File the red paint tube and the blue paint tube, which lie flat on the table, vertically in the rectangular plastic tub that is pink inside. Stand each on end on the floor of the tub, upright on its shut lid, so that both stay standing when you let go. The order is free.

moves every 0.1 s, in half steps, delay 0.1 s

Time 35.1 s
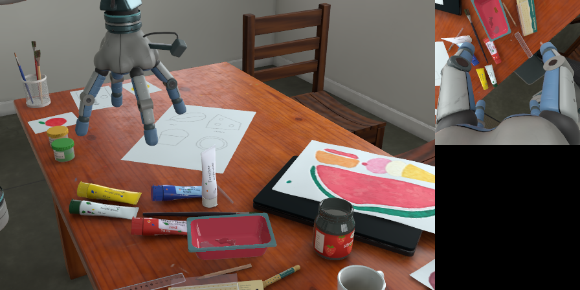C528 R461595460500600500411500454161t500407658i593500658m500593658r407500658e397539439

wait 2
R502502503500492500500
R506508510498478501500e506502513
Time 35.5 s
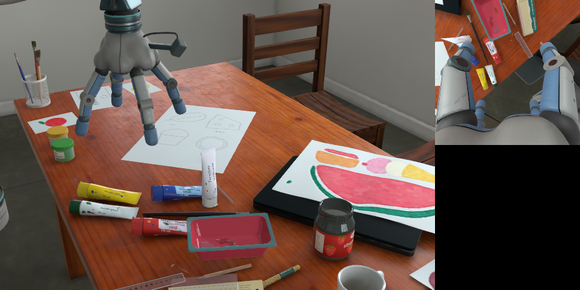C528 R462595461500600500413500450161t500407658i593500658m500593658r407500658e397539440

R513518520498458504500e512504526
R518528529497438507500e518506536
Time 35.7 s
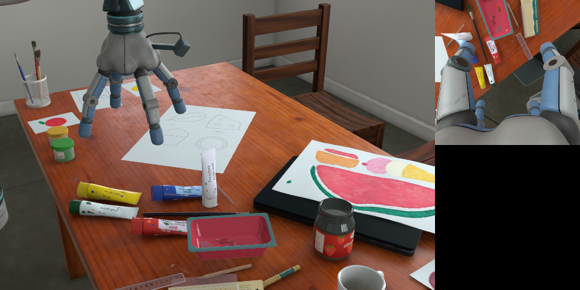C528 R463598463498600499424498435161t500407658i593500658m500593658r407500658e398539442

R521538534498422508500e523510544
R524546537499408510500e527514547
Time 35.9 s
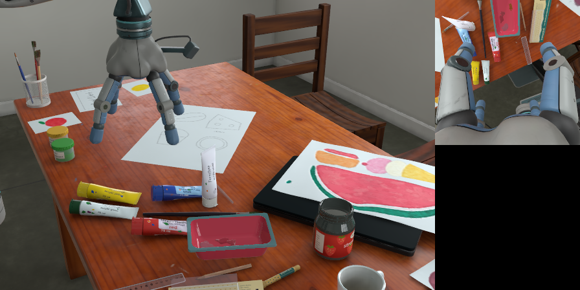C528 R465601466496600497440495420161t500407658i593500658m500593658r407500658e401541447

R520556539503396512500e526518545
R515562535507392515500e524524542
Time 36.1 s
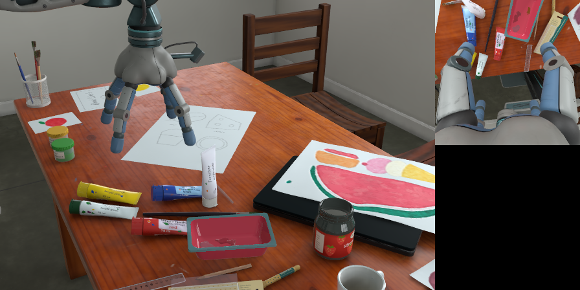C528 R467609471491599495484494401161t500407658i593500658m500593658r407500658e404542451

R506566532511392514500e523528535
R500566526514396515500e520532528
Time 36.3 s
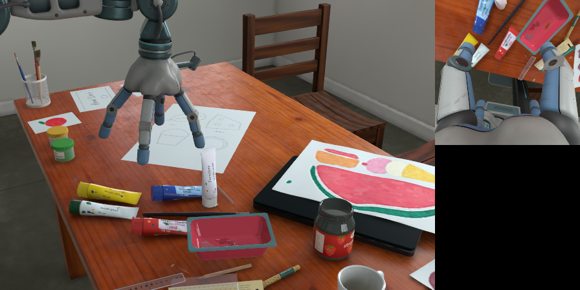C528 R468614474488599495514497401161t500407658i593500658m500593658r407500658e407545455

R494562520516404514500e516530518
R491556515516418511500e512530511
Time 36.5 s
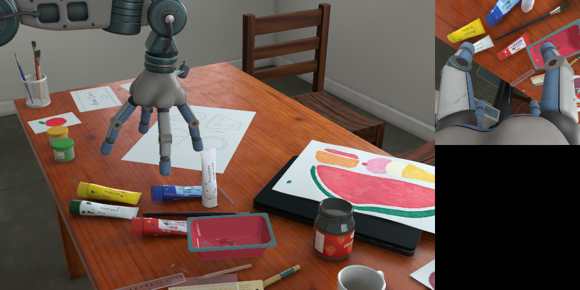C528 R467623477483599496555506417161t500407658i593500658m500593658r407500658e409549458

R489546509515436509500e509526506
R490534506512454507500e504516502
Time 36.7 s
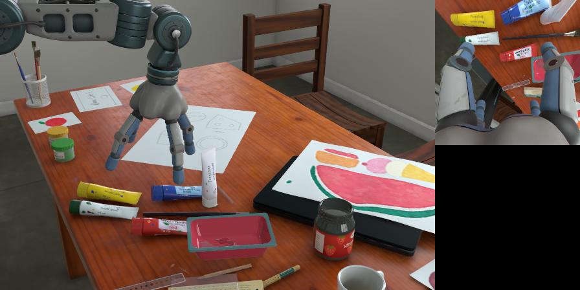C528 R466626477481598497569511428161t500407658i593500658m500593658r407500658e410552459

R494518502507474503500e501508502
R497508499e501506502
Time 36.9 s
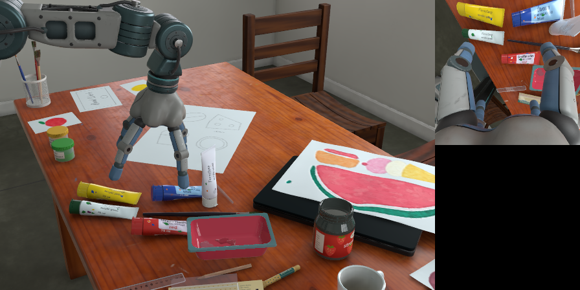C528 R465629478480598497577514437161t500407658i593500658m500593658r407500658e410553459

hold
hold
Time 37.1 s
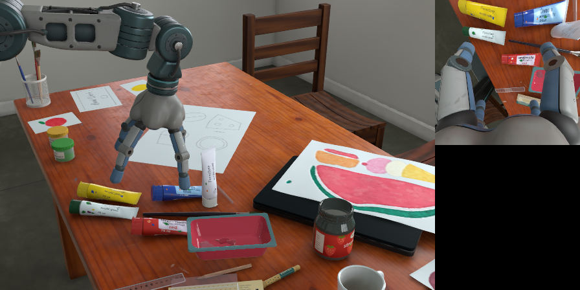C528 R465629478480598497576514437161t500407658i593500658m500593658r407500658e410553459

R500500500t500501500i499500500m500499500r501500500
R498510501t500512500i488500500m500488500r512500500
R498520501
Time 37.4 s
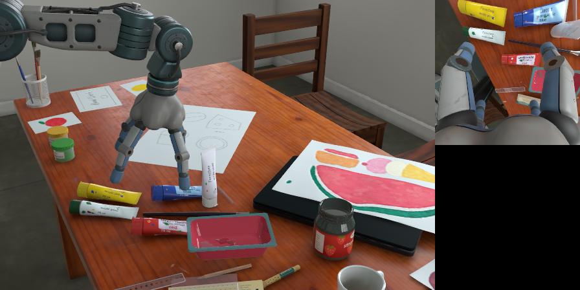C528 R465629478481598498576514437161t500407658i593500658m500593658r407500658e410553459

R498526501t500511500i489500500m500489500r511500500
R500528500t500510499i490500499m500490499r510500499
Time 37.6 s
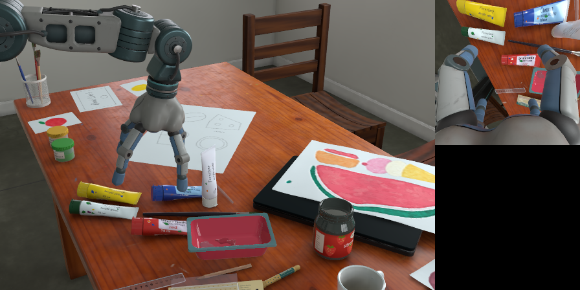C528 R465632478480598498576514437147t500418658i583500658m500583658r417500658e410554459

R497528499t500511500i489500500m500489500r511500500
R498526501t500511500i489500500m500489500r511500500
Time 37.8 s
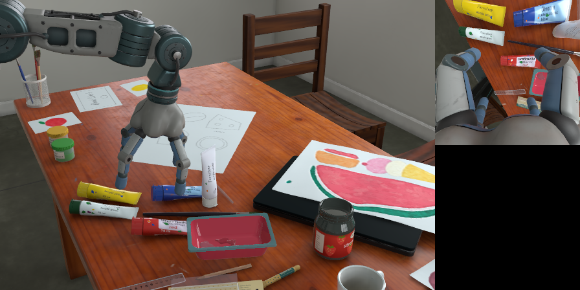C528 R465635478480598498576514437136t500423658i578500658m500578658r422500658e410555460

R498526501t500512500i489500500m500489500r511500500
R500528500t500511500i489500500m500489500r511500500
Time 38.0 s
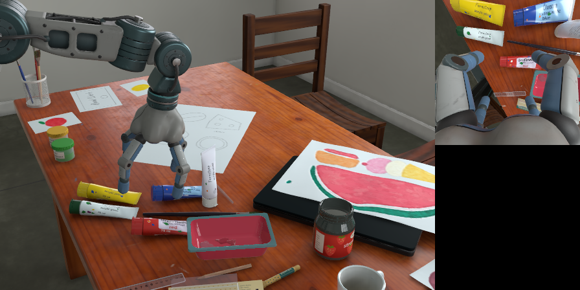C528 R465637478480598498576514437123t500430658i571500658m500571658r429500658e411555460

R499528498t500511500i489500500m500489500r511500500
R498526501t500512500i489500500m500489500r511500500
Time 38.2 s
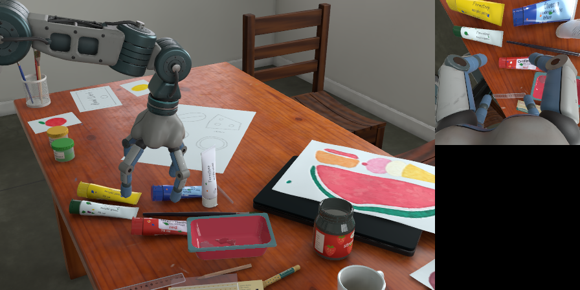C528 R465641478480598497576514437109t500437658i565500658m500565658r435500658e411556461

R498526501t500511500i489500500m500489500r511500500
R498526501t500505500i490500500m500490500r510500500
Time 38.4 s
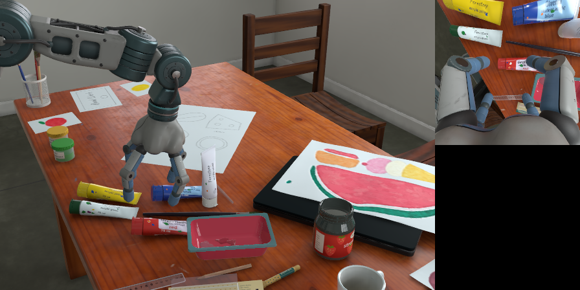C528 R464644478480598497576514437093t500446658i557500658m500557658r443500658e412557461

R497526499t500503500i495500500m500495500r505500500
R498526501
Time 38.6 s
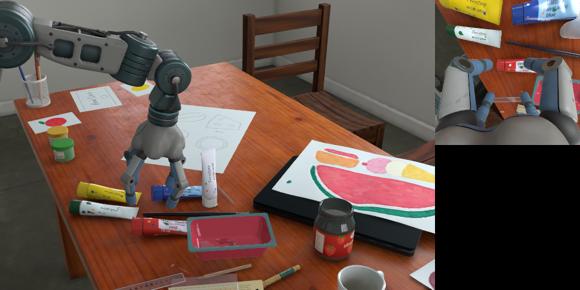C528 R464647478480598497576514437086t500448658i553500658m500553658r447500658e412557461

R498528501t500506499i494500499m500494499r506500499
R498530501t500501500i499500500m500499500r501500500
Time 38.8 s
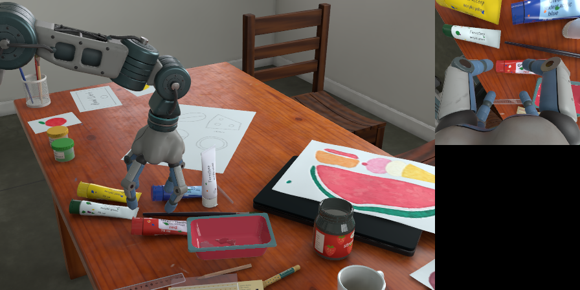C528 R464649478480598497576514437085t500449658i552500658m500552658r448500658e413558462

R498538501500502500500i499500500m500499500r501500500
R500546500
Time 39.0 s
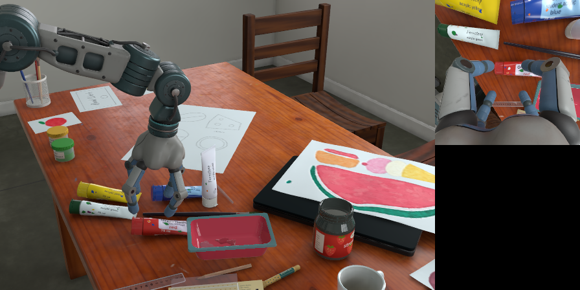C528 R464653478480598497576514437080t500451657i550500658m500550658r450500658e414560462

R499556498
R499560498
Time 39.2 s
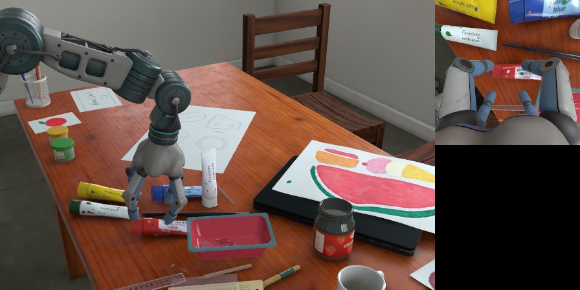C528 R464658478480598498576514436082t500450658i550500658m500550658r450500658e416562462

R500550500
R500534500
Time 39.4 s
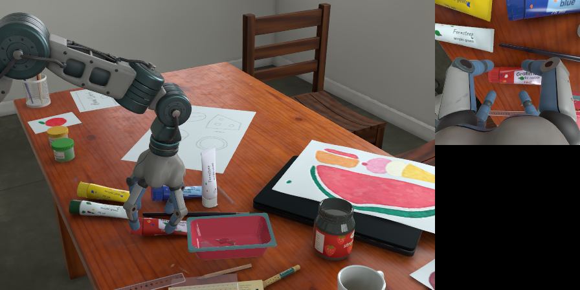C528 R464666478480598498576514436082t500450658i551500658m500550658r450500658e417564463

R500516500502500499500
R500506500
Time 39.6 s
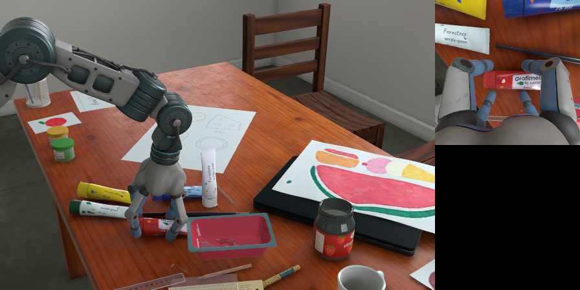C528 R464667478480598498576514436082t500450658i550500658m500550658r450500658e418565463

hold
hold
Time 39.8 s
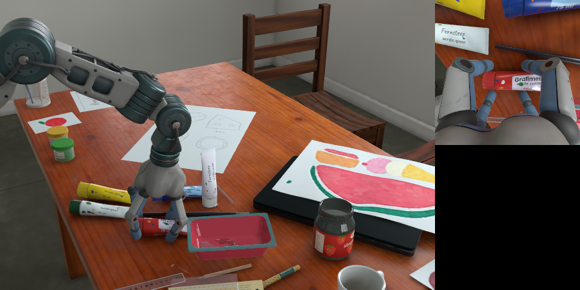C528 R464667478481598498576514436082t500450658i550500658m500550657r450500658e418565463

Rt500512500i488500500m500488500r512500500
hold
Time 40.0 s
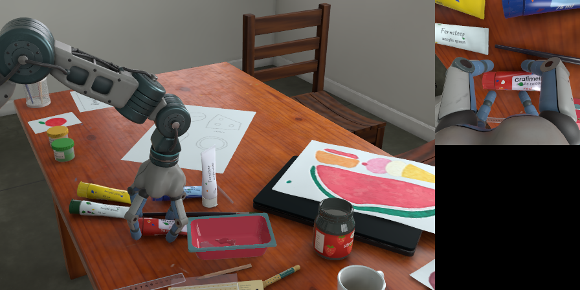C528 R464667478481598498576513436079t500452658i549500658m500549658r451500658e418565463

Rt500513500i488500500m500488500r513500500
Rt500506500i500500499m500500499r506500500
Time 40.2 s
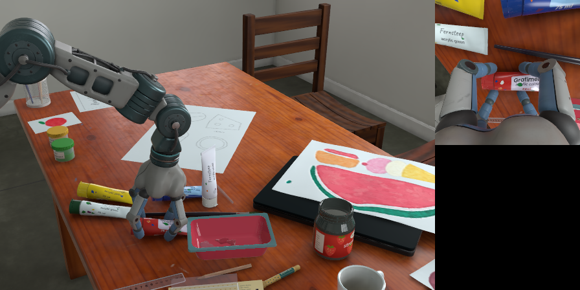C528 R464667478481598498576513436062t500462658i543500658m500543658r461500658e418565463

Rt500505500m500501500r506500500
Rt500503499i494500499m500494499r504500499
Rt500506498i487500498m500488498r509500497
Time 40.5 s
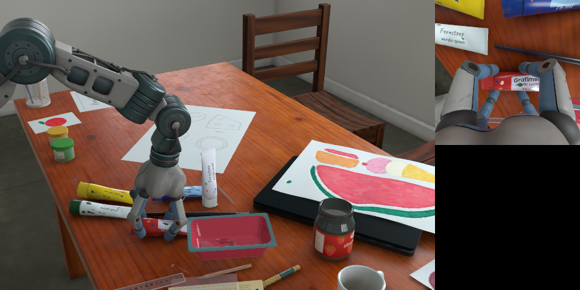C528 R464668478481598498576513436061t500463658i543500658m500543658r462500658e418565463

Rt500509497i482500496m500482496r514500495
Ri483500495m500482495
Rt500509497m500484496r514500495
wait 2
R487486509500500500500
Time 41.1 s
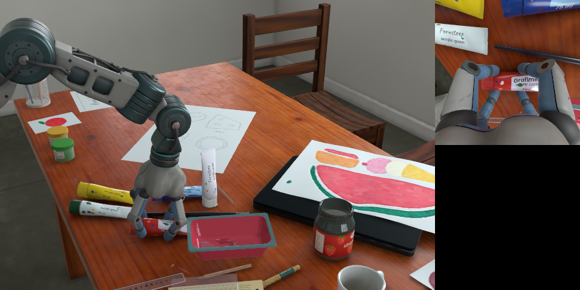C528 R464668478481598498576513436059t500464657i541500657m500542658r463500657e418565463

R476468518501500497500
R469448522501500487500
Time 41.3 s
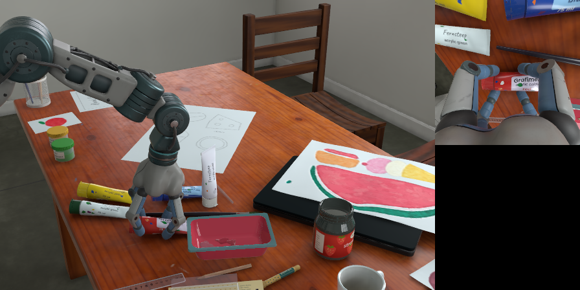C528 R462665480482598498576513436059t500464657i541500657m500542658r463500657e415563464

R470440519502500480500
R484450508502500473500i484501496m501483495r514501495
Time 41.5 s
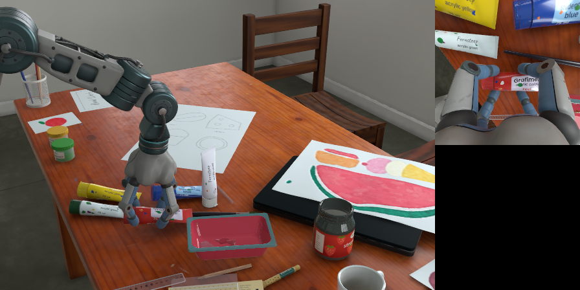C528 R459659482489599499577507436059t500464657i541500657m500542658r463500657e406557464

R502468496502502466500
R513480487502502463500
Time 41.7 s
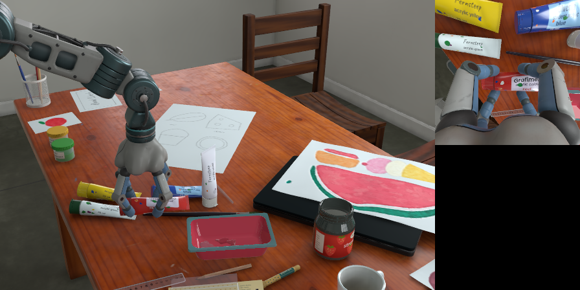C528 R459655482502600500577499436059t500464657i541500657m500542658r463500657e399554463

R512482485502500463500i484501495m501483495r514501495
R513482483502500463500i484501495m501484495r513501495
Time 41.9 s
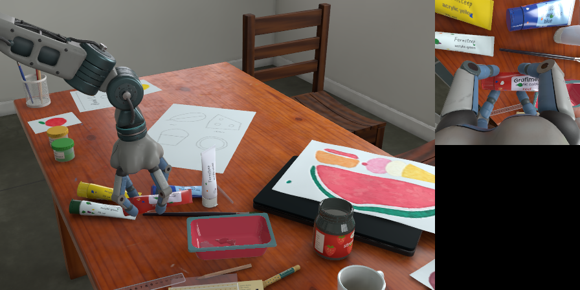C528 R461653480519598501575487436059t500464657i541500658m500542658r463500657e392551462

R514484484501502461500i484501495m501484495r513501495
R514486484501502461500i485501496m501484496r514501496
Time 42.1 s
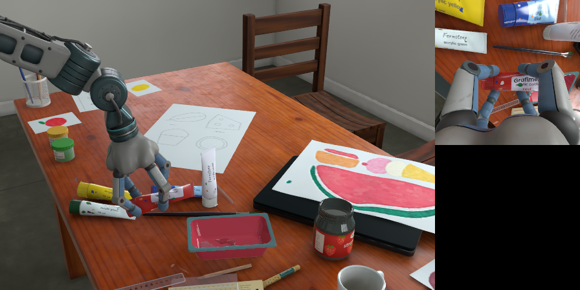C528 R463651478532595502572477435059t500464657i541500657m500542657r463500657e386549461

R512488485502502463500i485502496m501484496r514502496
R510492486502502463500i485502496m501484496r514502496
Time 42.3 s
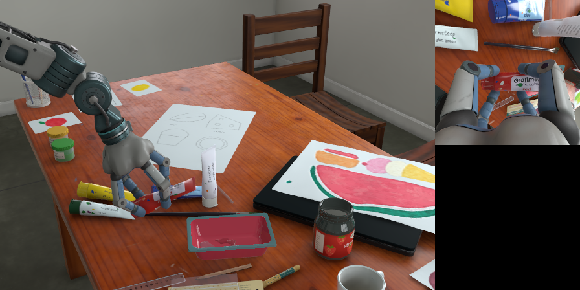C528 R465650476545589502568468434059t500464657i541500658m500542658r463500657e382548460

R510494489501502461500i484502496m501484496r514502496
R506498491501500461500i484502495m501484495r514502495
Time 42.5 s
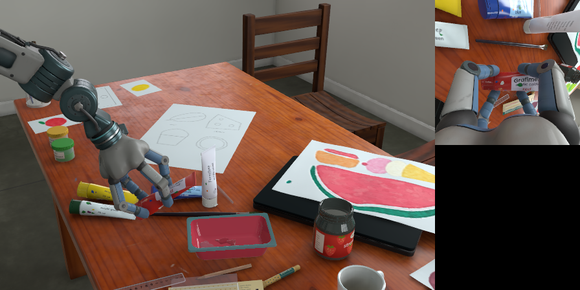C528 R466649476554584503564461434059t500464657i541500658m500542658r463500657e378548459

R505502490502500463500i484502495m501484495r514502495
R504506491502502463500i484502495m501484495r514502495e487520501
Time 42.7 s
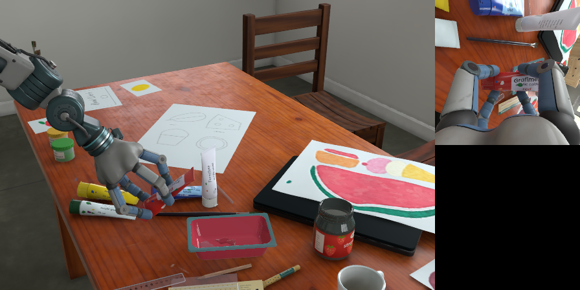C528 R467649475565576503558453433059t500464657i541500657m500542657r463500657e376548459

R503508493501502461500i485502496m501484496r514502496e494526509
R502510496501502461500i485502496m501484496r513502496
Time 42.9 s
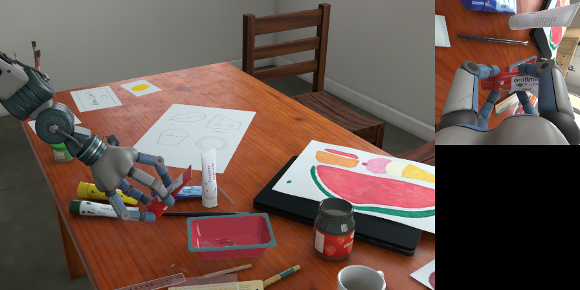C528 R467650474575566503551446433059t500464657i541500657m500542657r463500657e375551459

R504512495502502463500i485502496m501484496r513502496
R504512495502502463500i484502496m501484496r514502496
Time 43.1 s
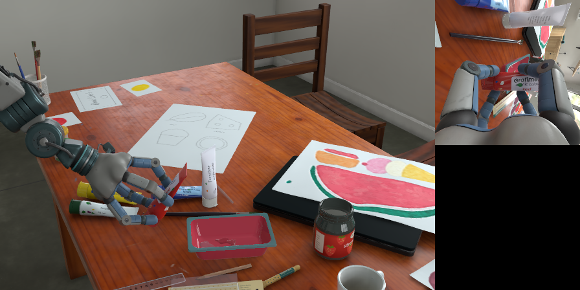C528 R468651473585553503540439431059t500464657i541500658m500542658r463500657e377554462

R501510494501500461500t500508497i484502495m501484495r514502495
R502510496501500461500i484502495m501484495r514502495
